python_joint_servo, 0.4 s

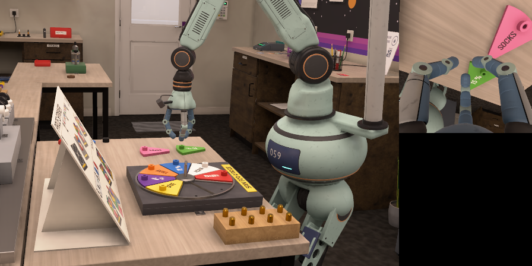R joints 31 25 123 11 25 70, 332 -205 78, 1 1 -100, -34 -94 -1, 27, tips 0 -21 147, 19 10 147, -19 11 147. Torso joints 283. Base. Camera 1178 1100 500, -56 -79 -26, -82 57 5
arm.servo_j([0.533, 0.444, 2.155, 0.186, 0.430, 1.215])
arm.gripper.move(0.027)
arm.move_thumb(0.000, -0.021, 0.147)
arm.move_index(0.019, 0.010, 0.147)
arm.move_middle(-0.019, 0.011, 0.147)
torso.move(0.283)
base.move(0.000, 0.000, 0.000)

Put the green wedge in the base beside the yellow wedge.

arm.servo_j([0.702, 0.494, 2.163, 0.228, 0.396, 1.029])
arm.move_thumb(0.000, -0.021, 0.146)
arm.move_index(0.019, 0.011, 0.147)
